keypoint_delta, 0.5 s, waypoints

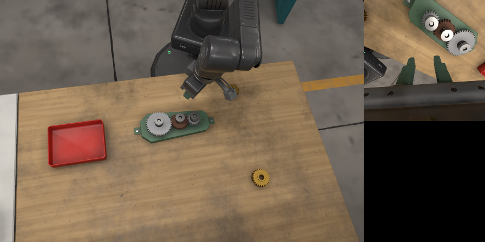R 83 774 414, -17 98 10, -64 -3 -77, 34. Base. Camera 929, 6 92 38, 100 -7 0

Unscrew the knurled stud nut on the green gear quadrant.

R448495472556502452523505500 B500500500
